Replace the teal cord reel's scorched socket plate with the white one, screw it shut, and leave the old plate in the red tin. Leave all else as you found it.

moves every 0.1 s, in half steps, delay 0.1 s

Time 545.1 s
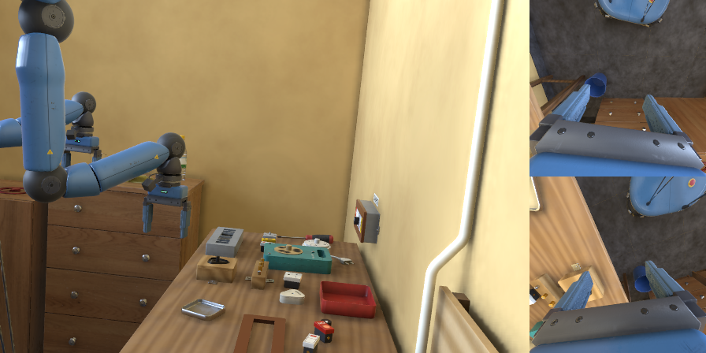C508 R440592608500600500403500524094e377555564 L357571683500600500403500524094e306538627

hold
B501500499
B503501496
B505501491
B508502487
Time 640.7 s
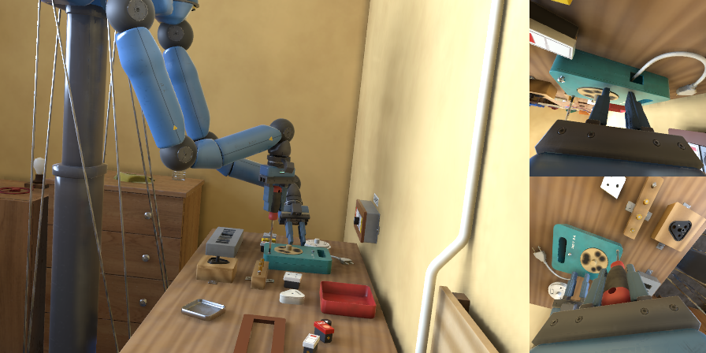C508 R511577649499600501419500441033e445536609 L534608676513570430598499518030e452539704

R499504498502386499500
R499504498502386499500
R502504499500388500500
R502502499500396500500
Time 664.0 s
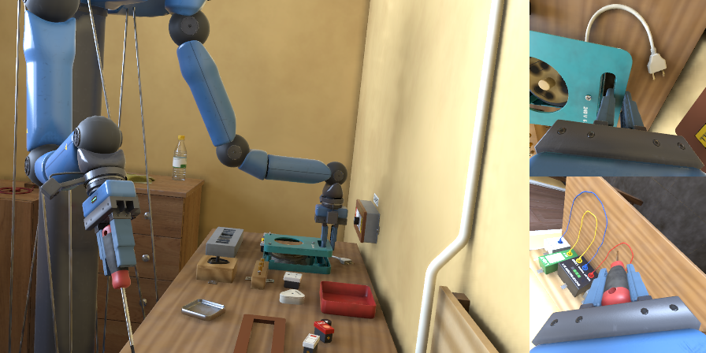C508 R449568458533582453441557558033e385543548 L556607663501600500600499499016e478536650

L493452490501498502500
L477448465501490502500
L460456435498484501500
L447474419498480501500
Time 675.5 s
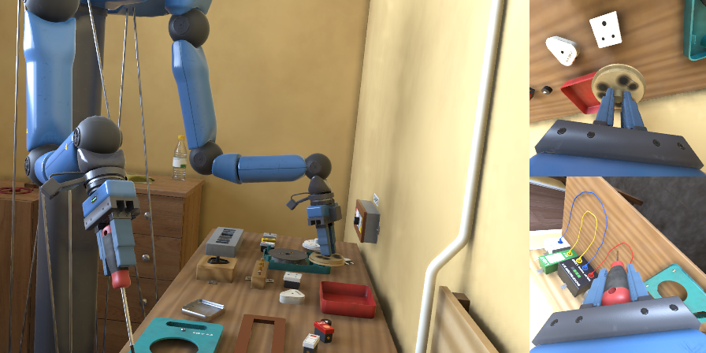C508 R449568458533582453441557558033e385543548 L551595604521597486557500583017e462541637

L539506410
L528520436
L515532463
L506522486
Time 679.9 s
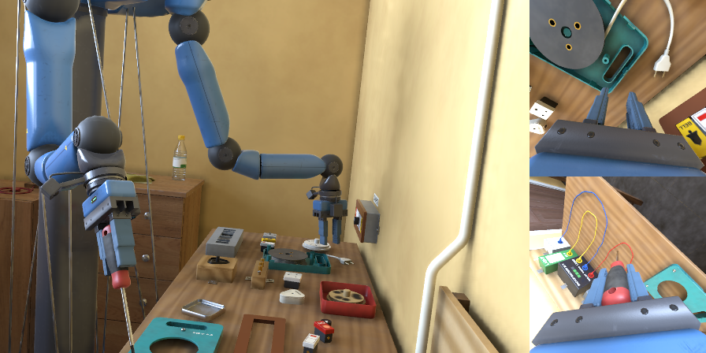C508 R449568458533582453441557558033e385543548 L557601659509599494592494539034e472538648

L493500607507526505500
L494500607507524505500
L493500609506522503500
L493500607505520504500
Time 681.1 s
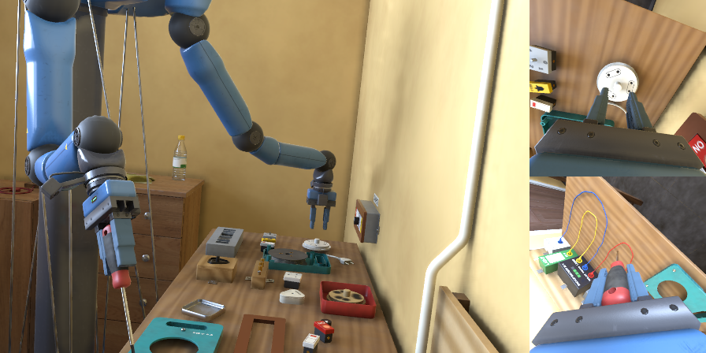C508 R449568458533582453441557558033e385543548 L553603714500600500600500503034e487526673

L499500498500502500500
hold
hold
hold
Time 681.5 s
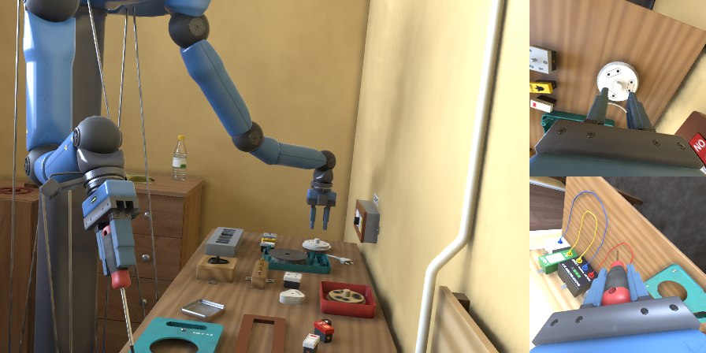C508 R449568458533582453441557558033e385543548 L553603713500600500600500502034e487526672

L499520503
L499538503
L498544501
L500540500
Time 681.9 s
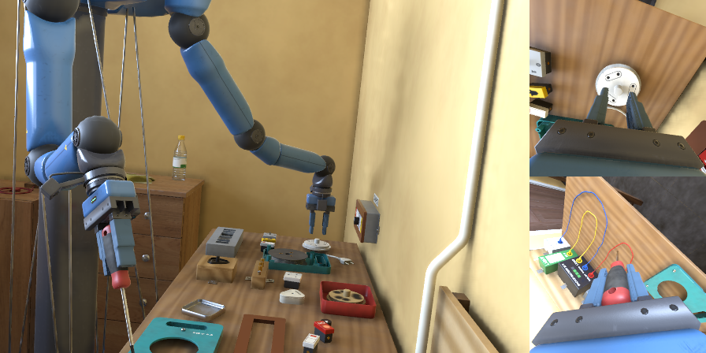C508 R449568458533582453441557558033e385543548 L553607714500600500600500502034e489524673

L500534500
L503522501
L500512500
hold
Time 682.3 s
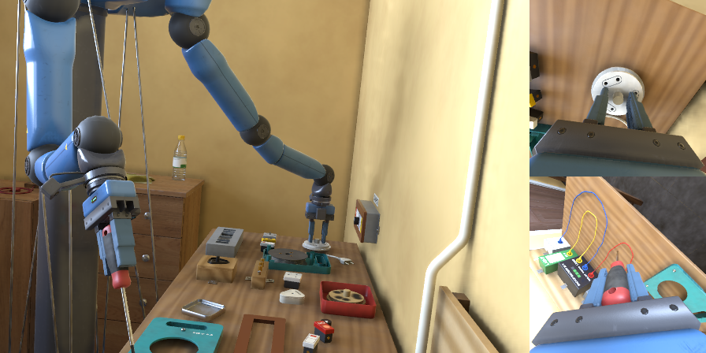C508 R449568458533582453441557558033e385543548 L553615714500600500600500502034e492521676

hold
hold
hold
L500500500500498500466
hold
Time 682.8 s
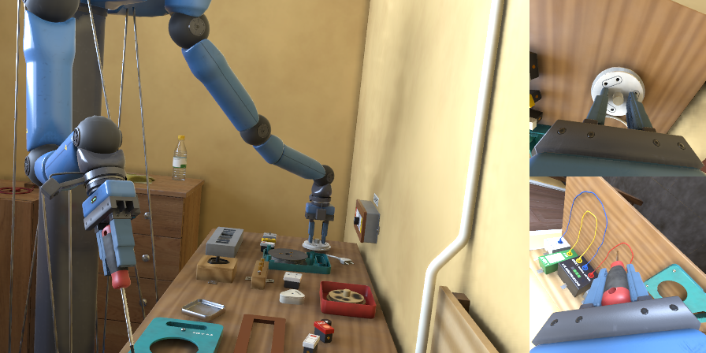C508 R449568458533582453441557558033e385543548 L553615714500600500600500502034e493520676

hold
hold
hold
hold
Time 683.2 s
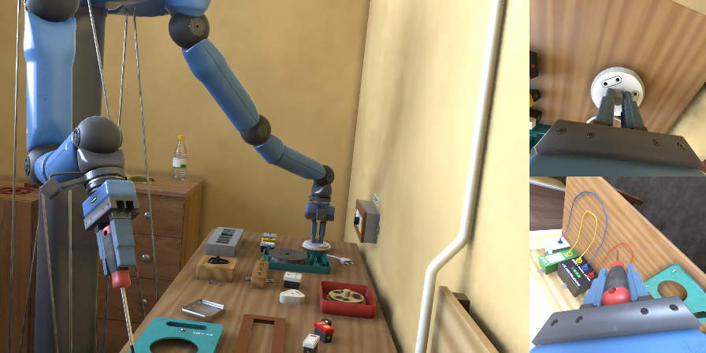C508 R449568458533582453441557558033e385543548 L553615714500600500600500503017e493520676

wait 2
L500478500
L500456500
L496430497
L491412487500502500500
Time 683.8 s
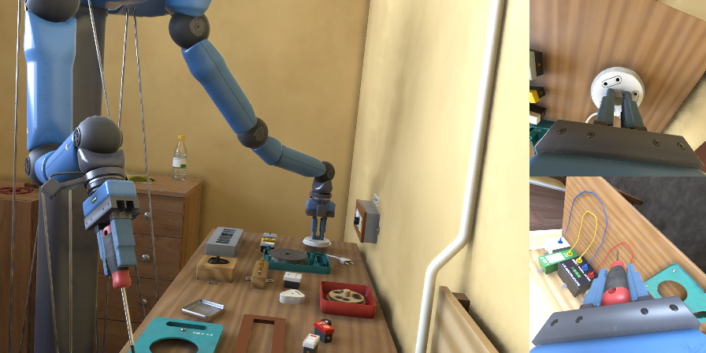C508 R449568458533582453441557558033e385543548 L554612714500600500600500503017e490523674

L475428457
L462456427
L454480411501502502500
L450494409
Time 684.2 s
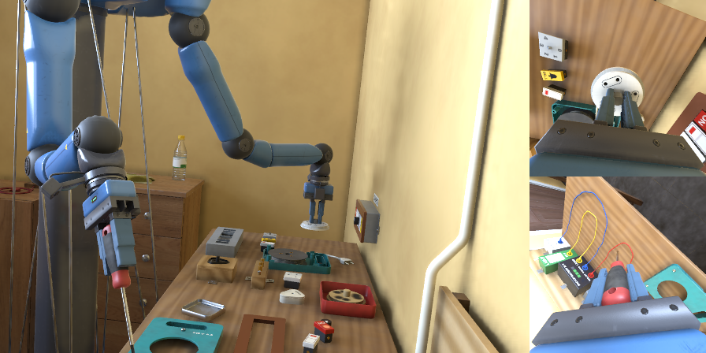C508 R449568458533582453441557558033e385543548 L549596705501600500600499502017e479533665

L450500407498502501500
L450502407
L450502407498502501500
L450502409
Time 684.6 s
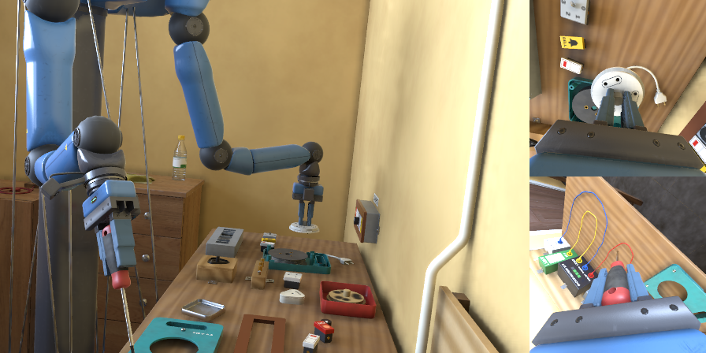C508 R449568458533582453441557558033e385543548 L537595684500600501600500501017e464540653

L454512416498502501500
L462522427
L477530456
L491530482
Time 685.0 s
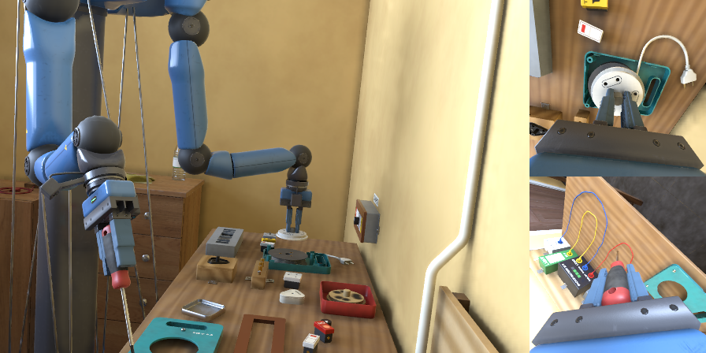C508 R449568458533582453441557558033e385543548 L528597668500600500600500499017e450543646

L498520496
L500506500
hold
hold
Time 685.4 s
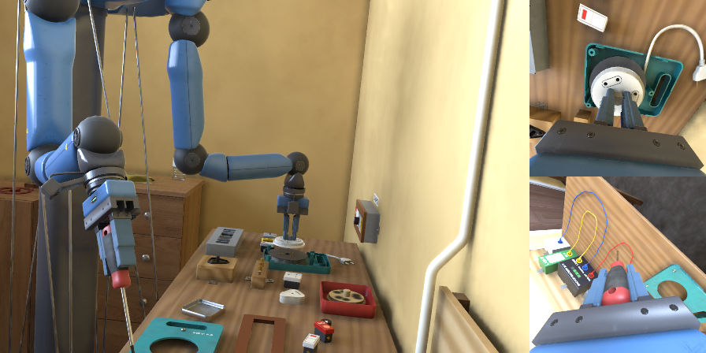C508 R449568458533582453441557558033e385543548 L526602664500600500600500499017e448543645

hold
hold
L500516500502502499500
L500530500
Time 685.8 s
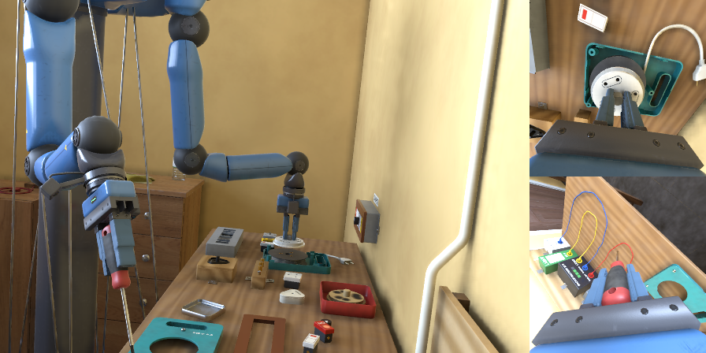C508 R449568458533582453441557558033e385543548 L526602663500600500600500499017e448543645

L498526501500502500500
L498518501
L500514500
L500510500
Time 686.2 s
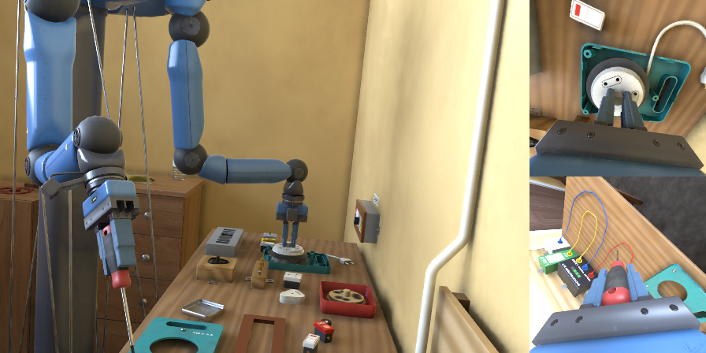C508 R449568458533582453441557558033e385543548 L526607664500600500600500498017e448543645

L500510500
L500512500
hold
hold
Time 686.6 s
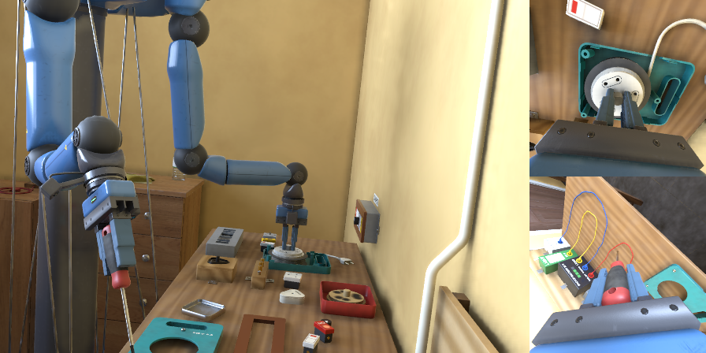C508 R449568458533582453441557558033e385543548 L526610663500600500600500498017e449543646

hold
L500504500500500500512
hold
hold
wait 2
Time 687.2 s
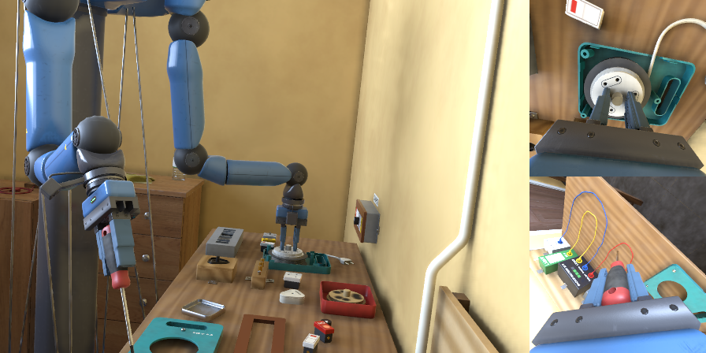C508 R449568458533582453441557558033e385543548 L526610663500600500600500498029e449543646

hold
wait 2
L497478499
L495456494500498500500
L487450466500492500500
